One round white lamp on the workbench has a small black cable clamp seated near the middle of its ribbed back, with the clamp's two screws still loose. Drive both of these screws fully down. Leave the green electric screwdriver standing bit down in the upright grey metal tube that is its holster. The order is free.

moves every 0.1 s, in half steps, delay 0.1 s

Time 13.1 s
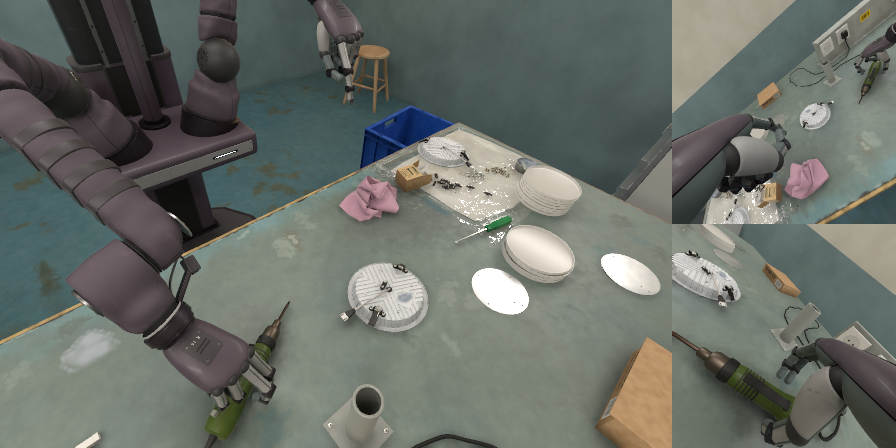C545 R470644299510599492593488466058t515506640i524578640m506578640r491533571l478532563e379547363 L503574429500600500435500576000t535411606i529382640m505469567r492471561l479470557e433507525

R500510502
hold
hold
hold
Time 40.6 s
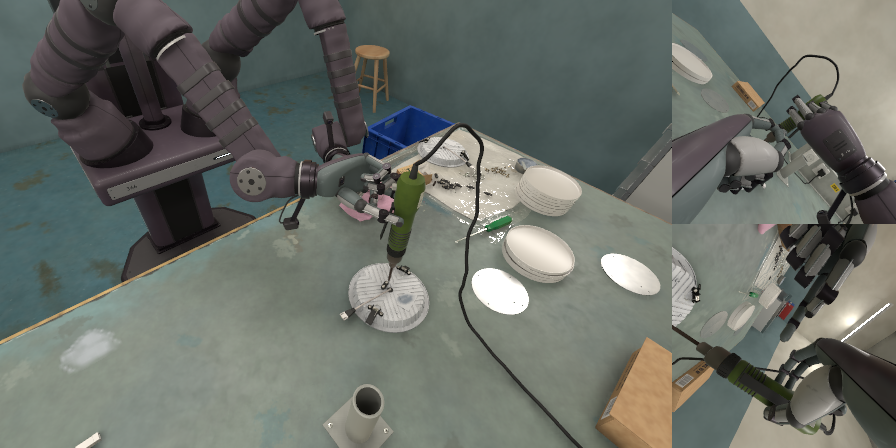C545 R532593349577500437563500577028t517521644i523564639m504564638r491533571l478532563e413535408 L507609374463500407407500537000t535411606i529382640m505469567r492471561l479470557e483532470

R496508502502498502500e508506505 L488510469
R496514502502500504500e508506505 L482518445
R496516502502500504500 L478522432
R496514502 L479524430500498500500
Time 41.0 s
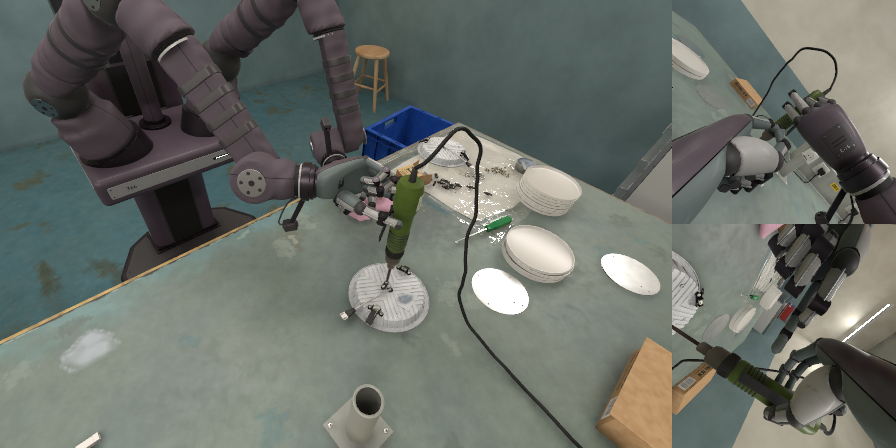C545 R532595349578502437563501578028t517521644i523564639m504564638r491533571l478532563e414535409 L505611367463500407407500537000t535411606i529382640m505469567r492471561l479470557e484535465

R496512502 L480520439
R496506502 L487512451
R496502502500500500500 L494506466
hold
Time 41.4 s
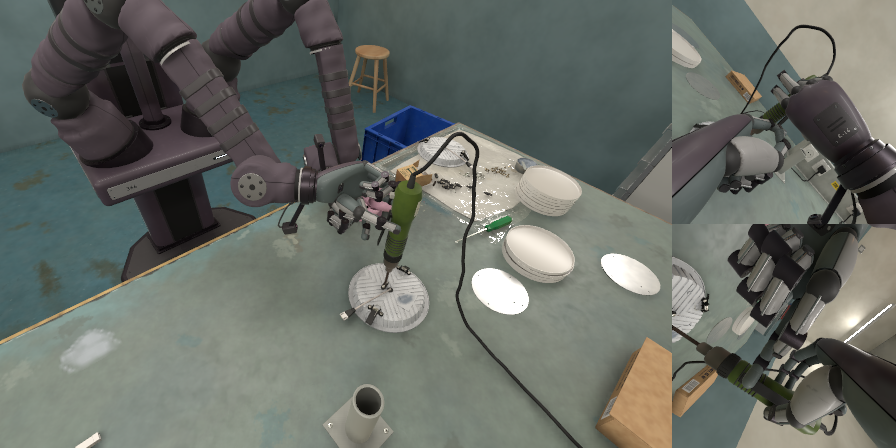C545 R532597350578503437563501578028t517521644i523564639m504564638r491533571l478532563e414536409 L503614358464500407407500536000t535411606i529382640m505469567r492471561l479470557e484539459

L499500492
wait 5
R498496500
R498498500
R498500500
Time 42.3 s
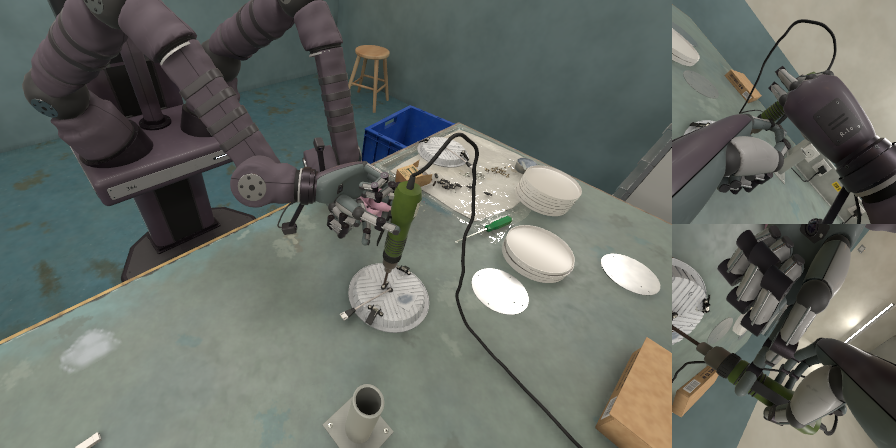C545 R532598349578503437563501578028t517521644i523564639m504564638r491533571l478532563e414536409 L503615357464500407407500536000t535411606i529382640m505469567r492471561l479470557e484539458

R496500502
R496500502
R496500502
hold
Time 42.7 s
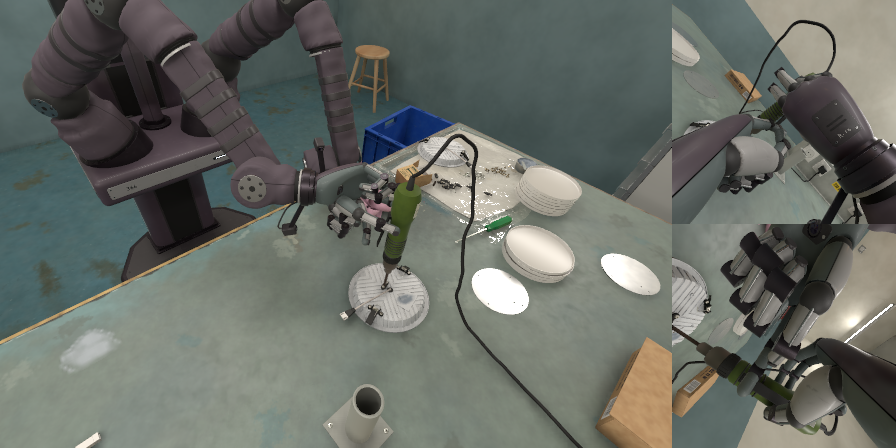C545 R532598350578503437563501578028t517521644i523564639m504564638r491533571l478532563e415536408 L503615357464500407407500536000t535411606i529382640m505469567r492471561l479470557e484539458

R498500500
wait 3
R496492502
R496486502
R496484502
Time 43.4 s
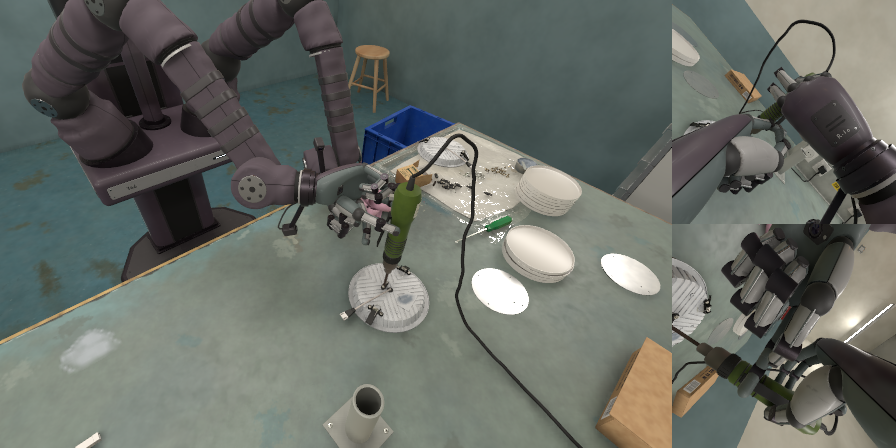C545 R532598350578503437563501578028t517521644i523564639m504564638r491533571l478532563e415536408 L503615357464500407407500536000t535411606i529382640m505469567r492471561l479470557e484539458

hold
R498492502
R498498502
R498500502
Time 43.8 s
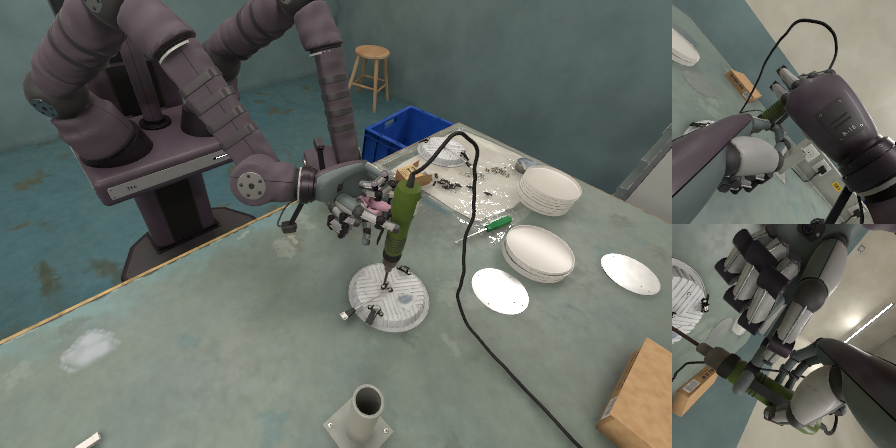C545 R532597350578503437563501578028t517521644i523564639m504564638r491533571l478532563e414536409 L503615357464500407407500536000t535411606i529382640m505469567r492471561l479470557e484539458

R496500500
R496500500
R496502500
hold
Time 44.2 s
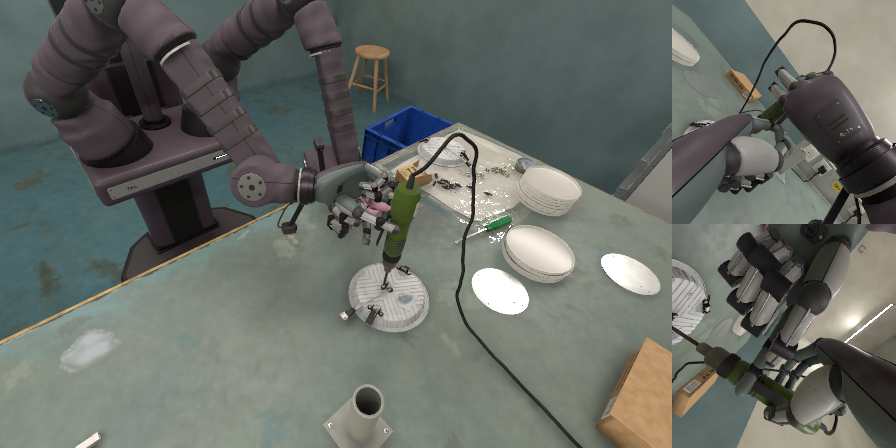C545 R532598350578503437563501578028t517521644i523564639m504564638r491533571l478532563e414536409 L503615357464500407407500536000t535411606i529382640m505469567r492471561l479470557e484539458

hold
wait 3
R498490502
R498486504
R498484504
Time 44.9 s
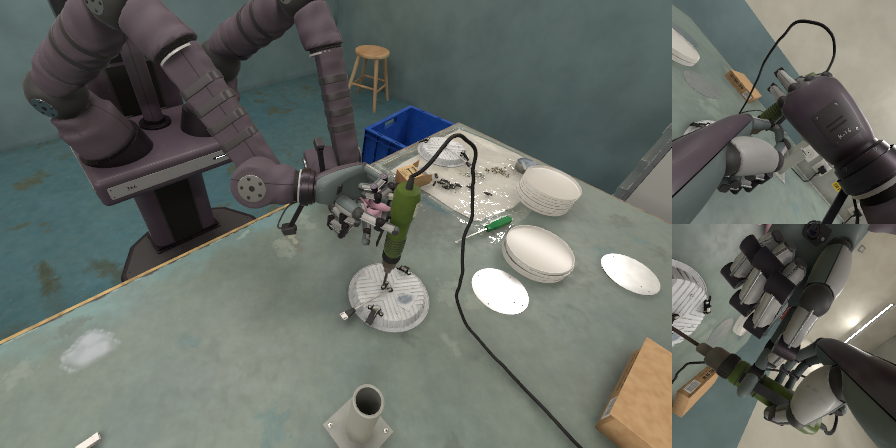C545 R532598350578503437563501578028t517521644i523564639m504564638r491533571l478532563e414536409 L503615357464500407407500536000t535411606i529382640m505469567r492471561l479470557e484539458

R498488502
R498494500
R498500500
R498502500
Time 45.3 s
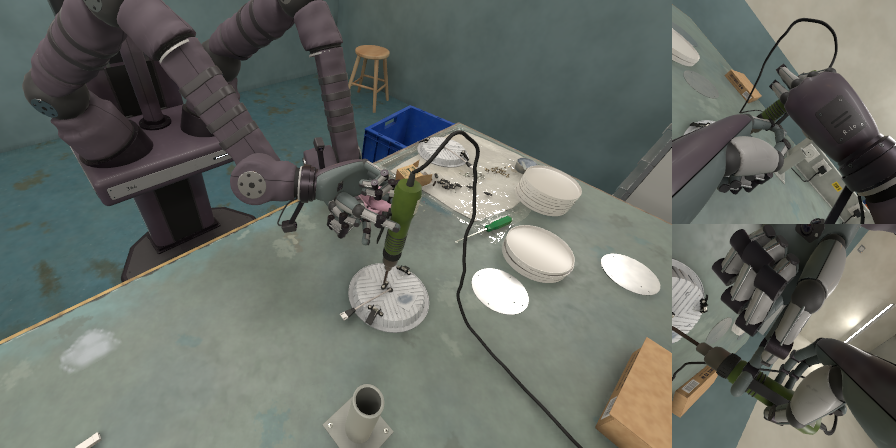C545 R532597350578503437563501578028t517521644i523564639m504564638r491533571l478532563e414536409 L503615357464500407407500536000t535411606i529382640m505469567r492471561l479470557e484539458

R496502500
R496502500
hold
R498500502
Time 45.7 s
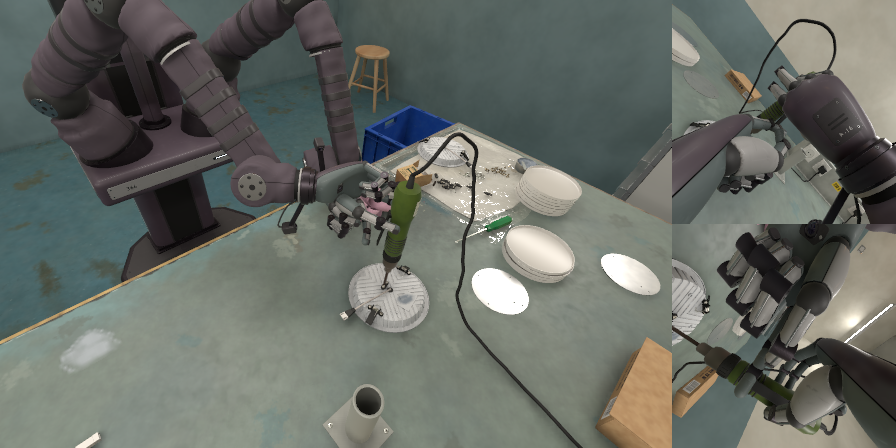C545 R532598350578503437563501578028t517521644i523564639m504564638r491533571l478532563e415536409 L503615357464500407407500536000t535411606i529382640m505469567r492471561l479470557e484539458

hold
hold
hold
hold
R504498500500500504500 L506496498
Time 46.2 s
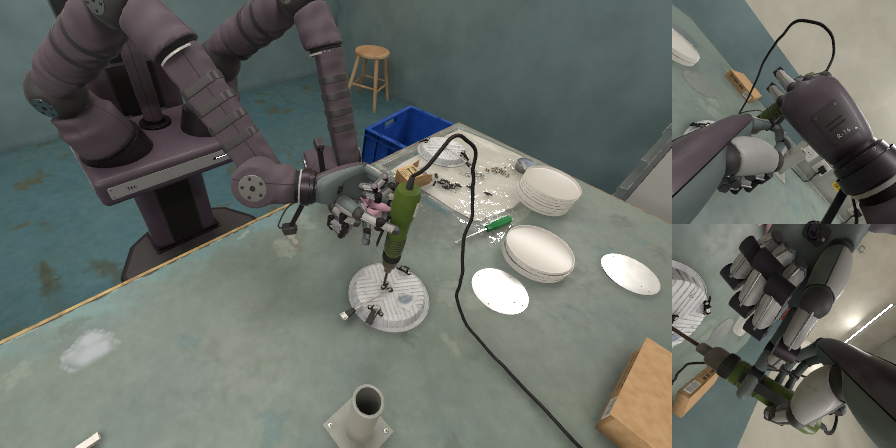C545 R532598350578503437563501578028t517521644i523564639m504564638r491533571l478532563e415536409 L503615357464500407407500536000t535411606i529382640m505469567r492471561l479470557e484539458

R508502499501500508500 L516494495
R512502499501500510500 L524494494
R510504499501500508500 L529496492
R506504498502500506500 L525498492
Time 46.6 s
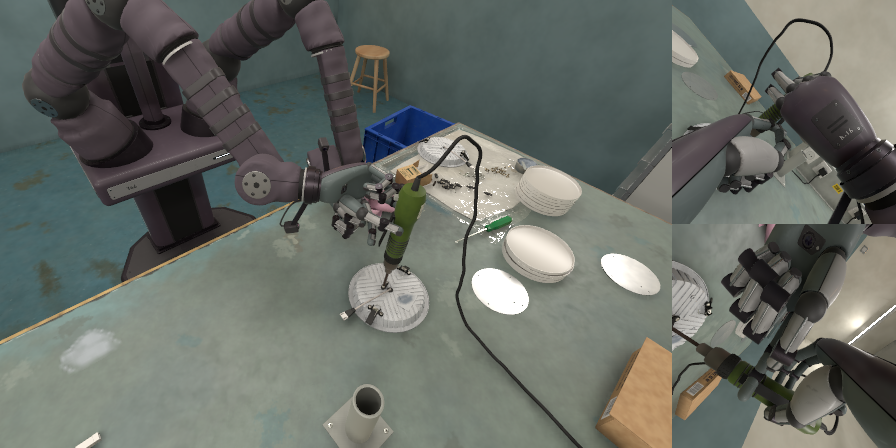C545 R534599350577507437563504578028t516521644i523564639m504564638r491533571l478532563e415537409 L507614356464500407407500536000t535411606i529382640m505469567r492471561l479470557e484540458

L520498493
L516498495
L514498495i500499499
R496504502
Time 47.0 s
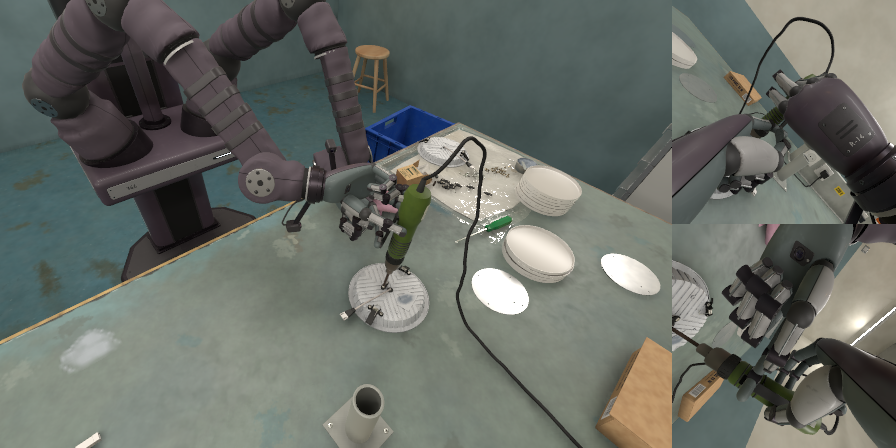C545 R535599349577508437563504578028t516521644i523564639m503564638r491533571l478532563e415537408 L510614355464500407407500536000t535411606i529387642m505469567r492471561l479470557e485541458

L508496497i500495498
Li500493497
R494506504 L504496498i500492497
Li500491497
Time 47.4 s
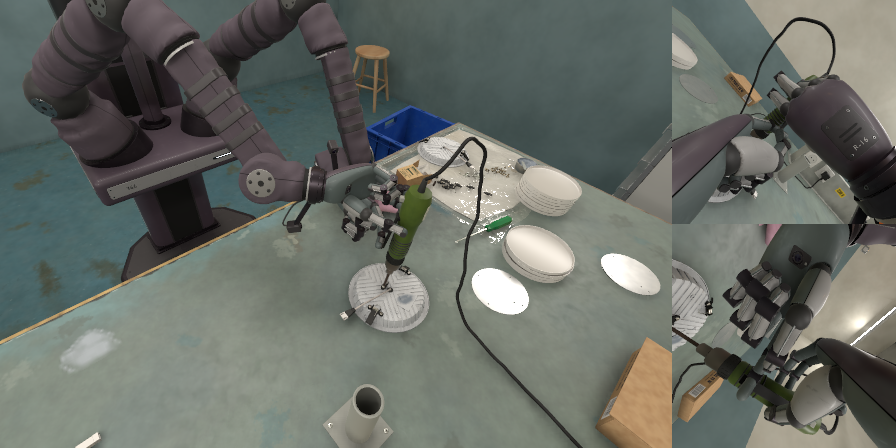C545 R535599349578508437563504578028t516521644i523564639m503564638r491533571l478532563e415537408 L511614355464500407407500536000t535411606i529389642m505469567r492471561l479470557e485541458

Li501488496
hold
Li501488495
hold
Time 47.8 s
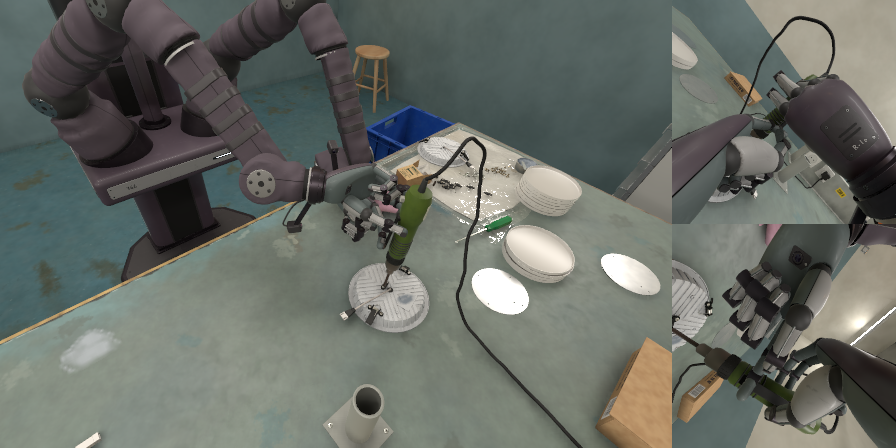C545 R535599349578508437562504578028t516521644i523564639m503564638r491533571l478532563e415537408 L511615354464500407407500536000t535411606i529385641m505469567r492471561l479470557e485541458

Li501489495
Li501489495
hold
hold
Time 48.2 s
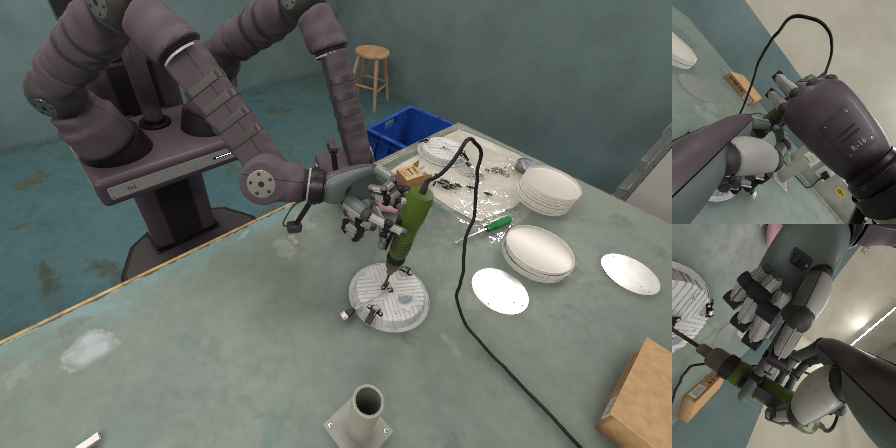C545 R535599350578508437562504578028t515522644i523565639m503565638r491533571l478532563e415537408 L510614354464500407407500536000t535411606i530383640m505469567r492471561l479470557e485541458

hold
Li500490496
hold
hold
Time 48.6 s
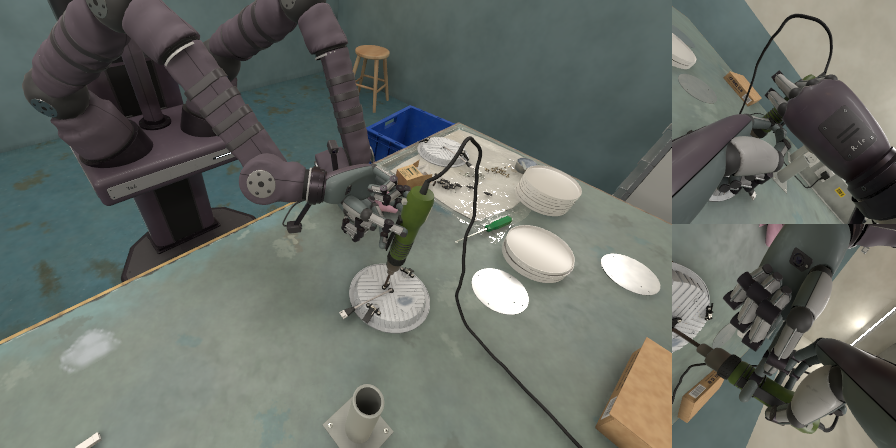C545 R535599350578508437562504578028t515522644i523565639m503565638r491533571l478532563e415537408 L510614354464500407407500536000t535411606i530381640m505469567r492471561l479470557e485541458

R494500502 L496498504
R494498502 L485498507
R494494502 L477496511i499492497
R494490500 L473494514i499494497
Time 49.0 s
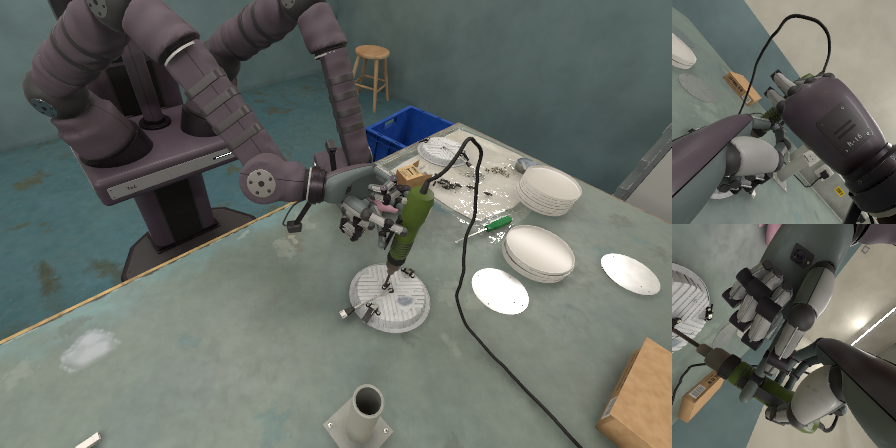C545 R535599350577508437563504578028t515522644i523565640m503565638r491533571l478532563e415537409 L509614355464500407407500536000t535411606i530378639m505469567r492471561l479470557e485541458

R494478500 L471488520i499495498
R494468502 L472482530i499500500
R488460501498500494500 L479476549i500506503
R482462501497500490500 L489472567i500508503
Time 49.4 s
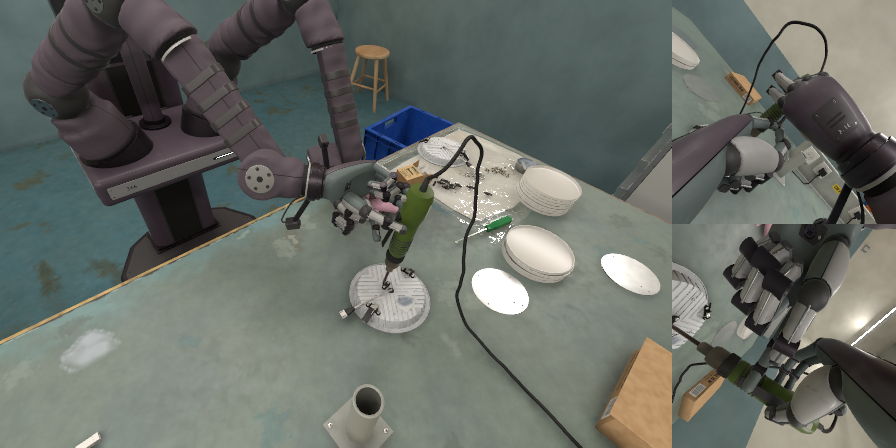C545 R534596350577508437563504578028t516522644i523565640m504565638r491533571l478532563e414535409 L505612360464500407407500536000t535411606i529376638m505469567r492471561l479470557e483537461

R480472501497500488500 L498476566i500506502
R484480501499500490500 L501482552i500503501
L498488530
R494490500
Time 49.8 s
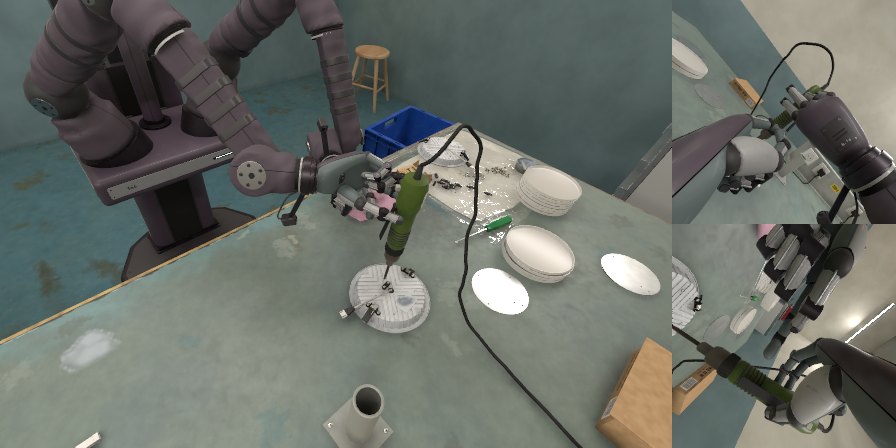C545 R532592350578503437563501578028t516522644i523565640m504565638r491533571l478532563e412533409 L505609369464500407407500536000t535411606i529382640m505469567r492471561l479470557e483532467

hold
hold
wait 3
R493478487498502498500 L500498528
R490458471498504498500 L504498560
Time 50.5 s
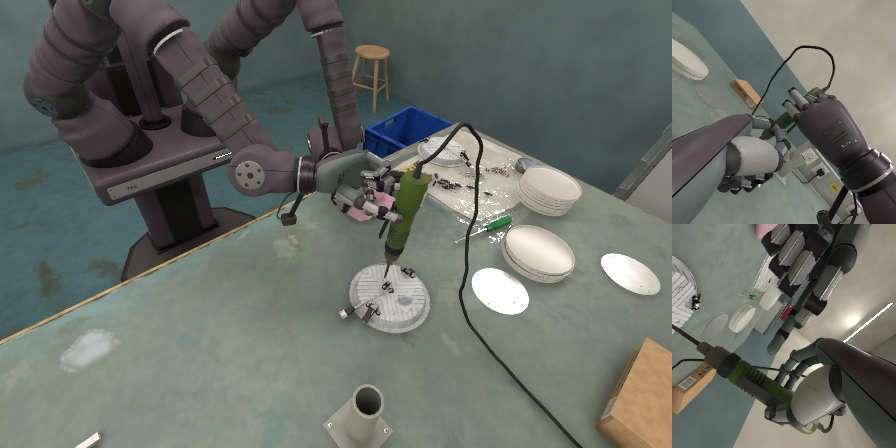C545 R532592350578503437563501578028t516522644i523565640m504565638r491533571l478532563e412533409 L505609370464500407407500536000t535411606i529382640m505469567r492471561l479470557e483532468

R485430451498506498500 L512498595
R482414437500508498500 L513498609
R479406424500510498500 L511498605
R476406416500512498500 L508498593
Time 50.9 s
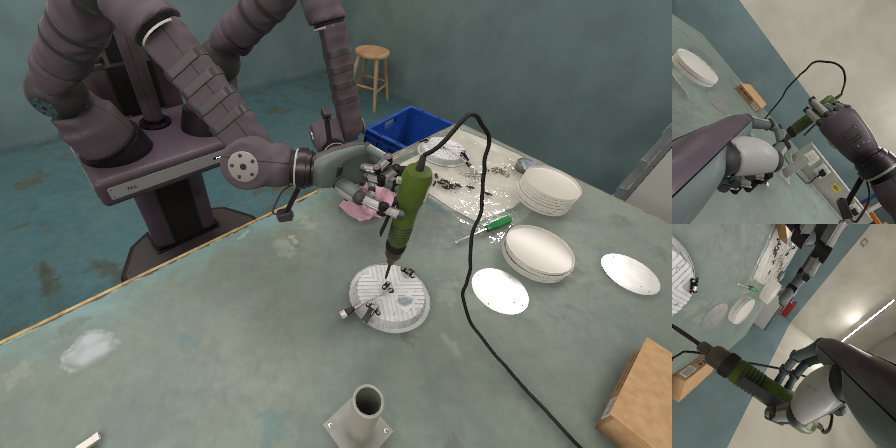C545 R530581341575502434566501575028t516522644i523565640m504565638r491533571l478532563e407529406 L507609385465500407407500535000t535411606i529382640m505469567r492471561l479470557e484529477

R474416408500514498500 L505498573
R471426400500514498500 L505498552
R469440392500516498500 L502498530
R469452388500516498500e500518466
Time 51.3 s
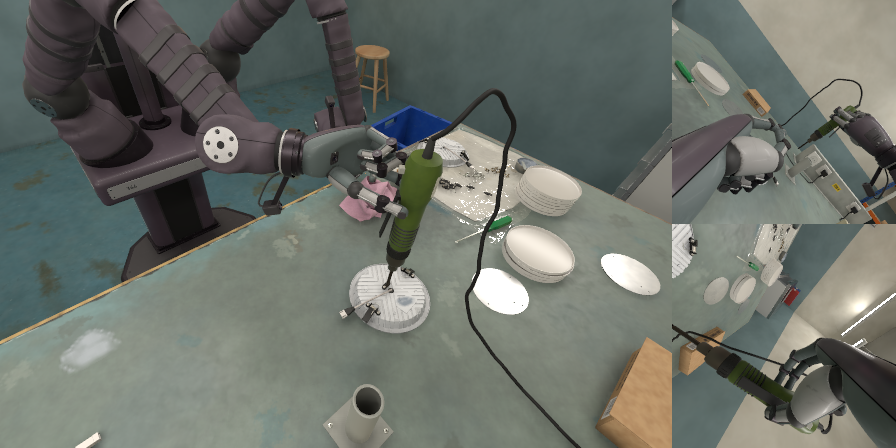C545 R526568325570502428572501570028t516522644i523565640m504565638r491533571l478532563e403528402 L509609396464500407407500536000t535411606i529382640m505469567r492471561l479470557e484528482

R470460386498516498500
R470470384498516498500
R468478382498516498500
R468492384498516498500
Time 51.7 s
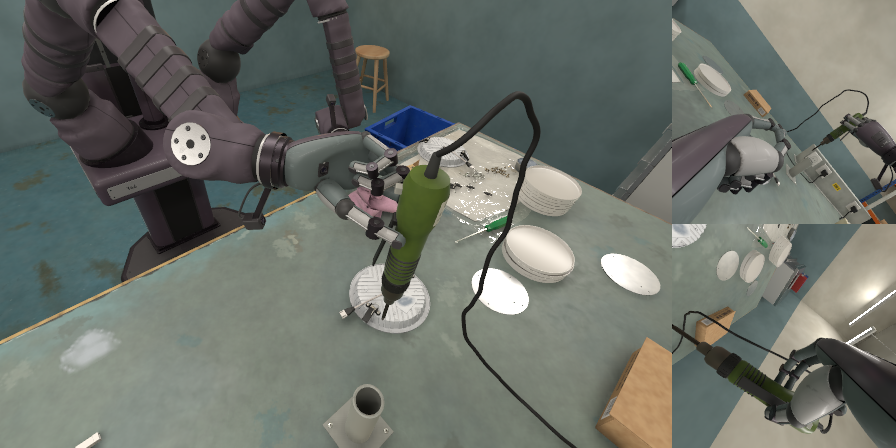C545 R520562303561501421579501561028t516522644i523565640m504565638r491533571l478532563e404533395 L509609397464500407407500536000t535411606i529382640m505469567r492471561l479470557e484528482

R472524404500514498500
R479558430500510498500
R487586461500506500500
R493596484
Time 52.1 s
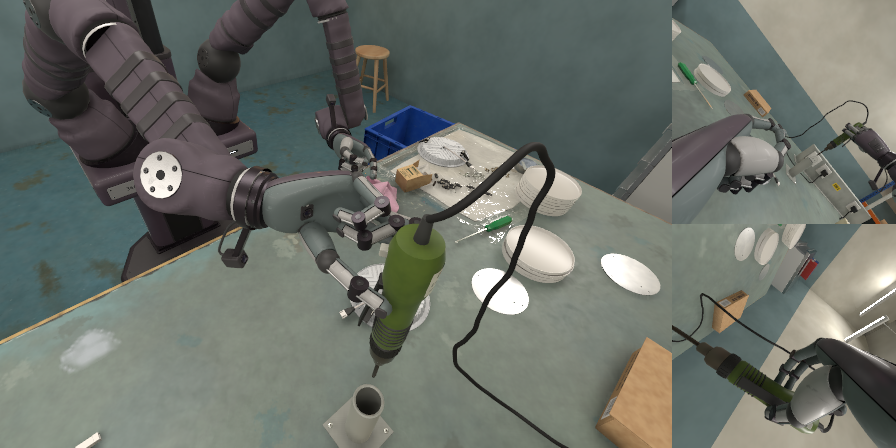C545 R516570289556501417583500556028t516522644i523565640m504565638r491533571l478532563e406540388 L509609397464500407407500536000t535411606i529382640m505469567r492471561l479470557e484528482

R496588496
R496574502
R496548502
R498530502
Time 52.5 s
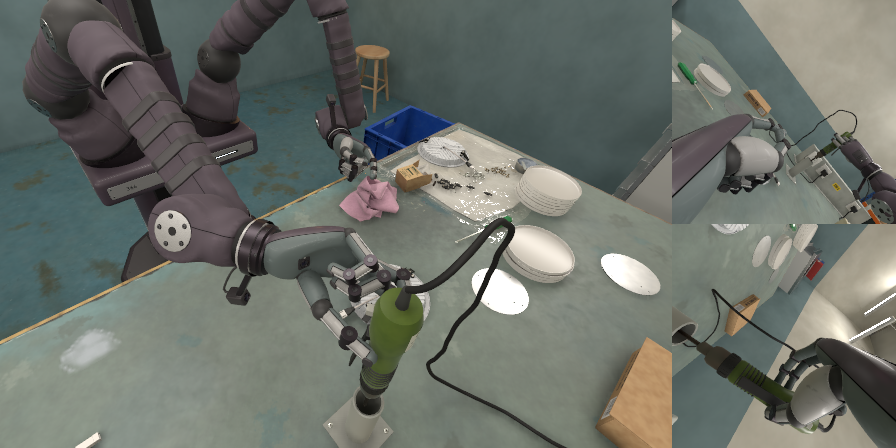C545 R516584288556501417583501556028t516522644i523565640m504565638r491533571l478532563e410546387 L509609397464500407407500536000t535411606i529382640m505469567r492471561l479470557e484528482

hold
R498504500
hold
hold
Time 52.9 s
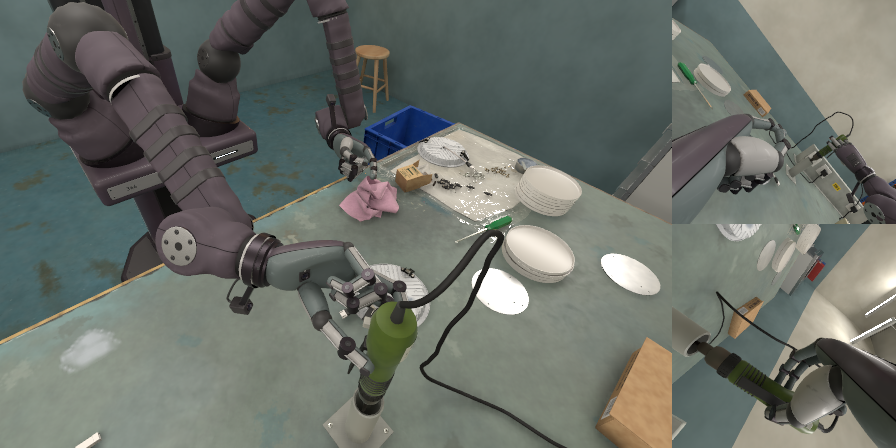C545 R516586288556501417583501556028t516522644i523565640m504565638r491533571l478532563e410547387 L509609397464500407407500536000t535411606i529382640m505469567r492471561l479470557e484528482

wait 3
R498506502
R498514502
R498522502
R496520502
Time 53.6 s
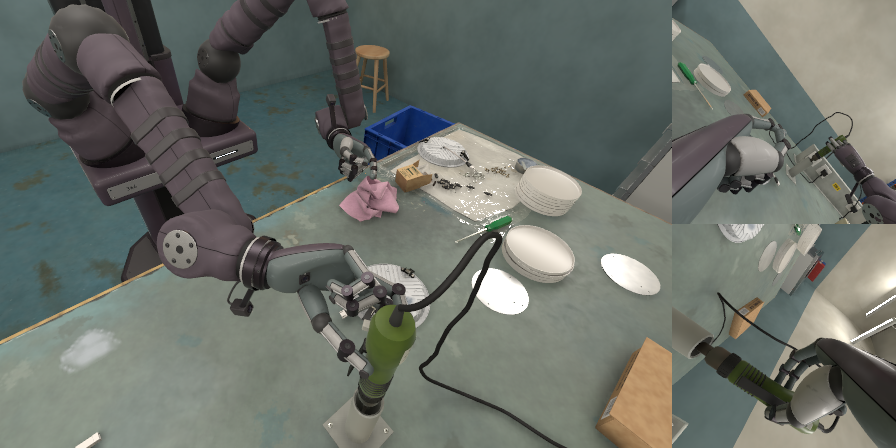C545 R516588288556501417583501556028t516522644i523565640m504565638r491533571l478532563e411548386 L509609397464500407407500536000t535411606i529382640m505469567r492471561l479470557e484528482

R496520502
R498524502
R498528502
R498534502
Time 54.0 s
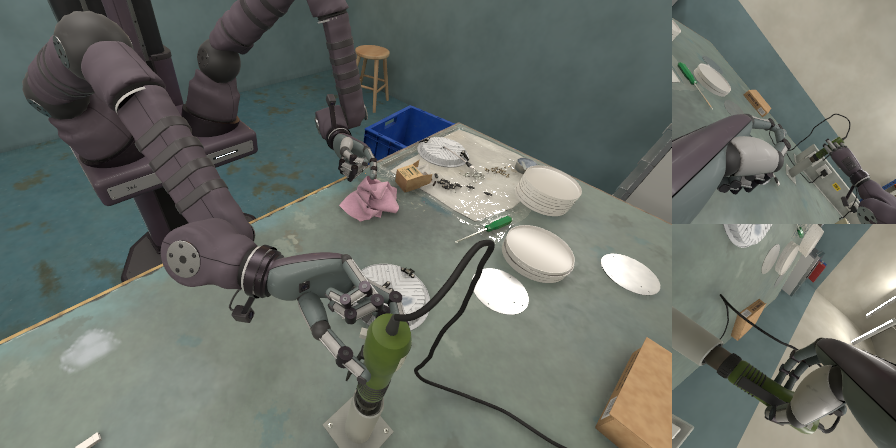C545 R516591288556500417583500556028t515522644i523565640m503565638r491533571l478532563e412550386 L509609397464500407407500536000t535411606i529382640m505469567r492471561l479470557e484528482

R496542500
R494550498
R492552495502502502500
R492550497
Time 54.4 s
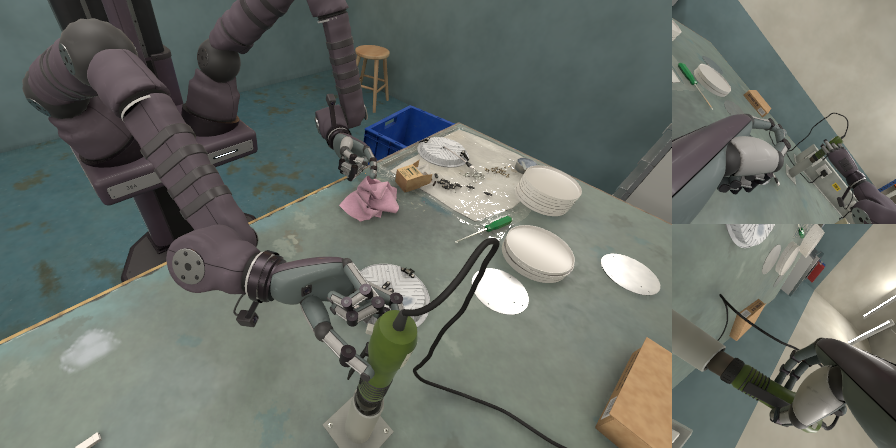C545 R517594289556499417583500556028t506523643i523565640m503566639r491533571l478532563e413553385 L509609398464500407407500536000t535411606i529382640m505469567r492471561l479470557e484528482

R490548497
R490542497
hold
hold
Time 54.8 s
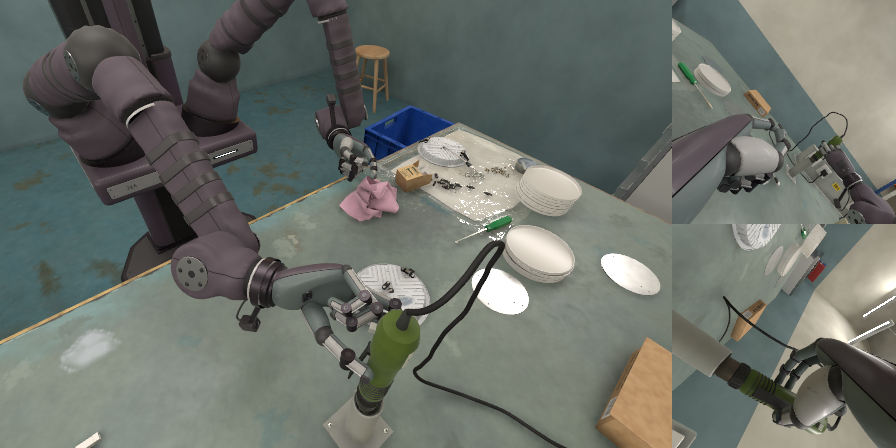C545 R517596288556498417583499556027t505523643i523565640m503567639r491533571l478532563e413554385 L509609397464500407407500536000t535411606i529382640m505469567r492471561l479470557e484528482

hold
R490514497
R490494497
R490480497
R492470499
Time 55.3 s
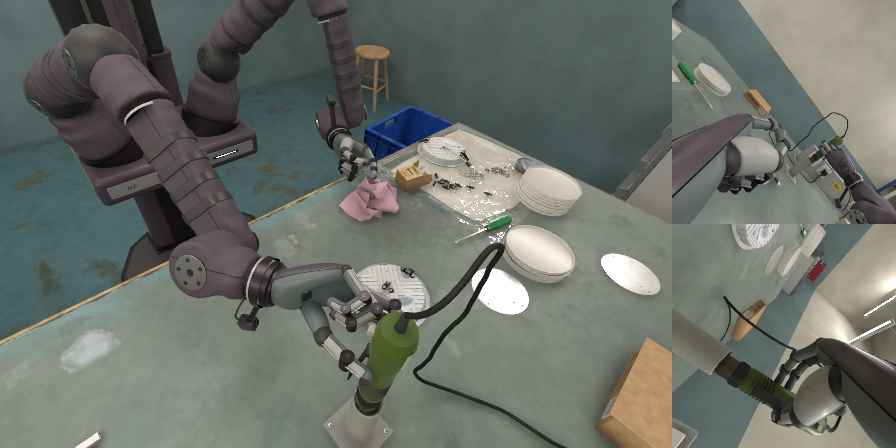C545 R516595288556500417583500556028t508523643i523565640m504566639r491533571l478532563e413553385 L509609397464500407407500536000t535411606i529382640m505469567r492471561l479470557e484528482

R494470502
R498470504
hold
hold
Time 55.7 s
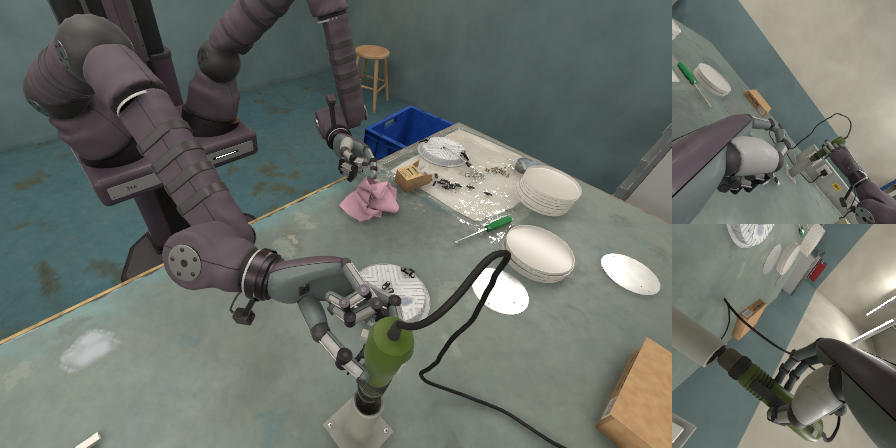C545 R516592288555501417583501555028t512522644i524566640m504565638r491533571l478532563e412550386 L509609397464500407407500536000t535411606i529382640m505469567r492471561l479470557e484528482

hold
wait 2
R496498500496500500500
R498500500492500501500
R498502500488500501500
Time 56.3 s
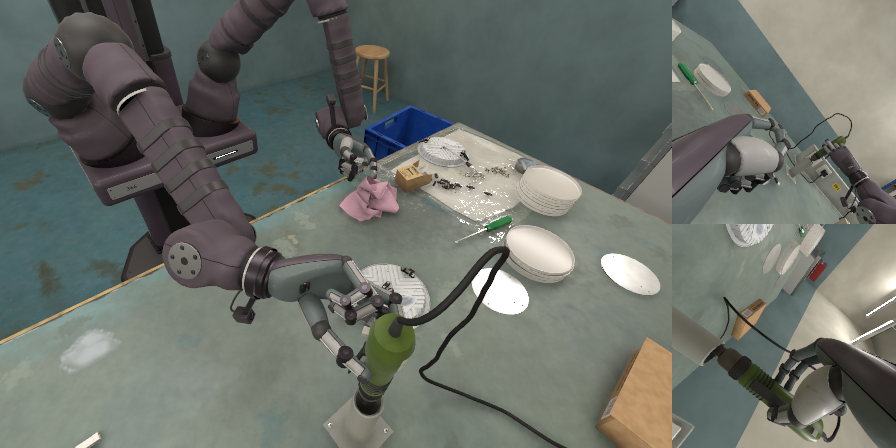C545 R516592288555499417583502555028t513522644i524566640m504565638r491533571l478532563e412550386 L509609397464500407407500536000t535411606i529382640m505469567r492471561l479470557e484528482

R498502500488500501500
hold
hold
hold
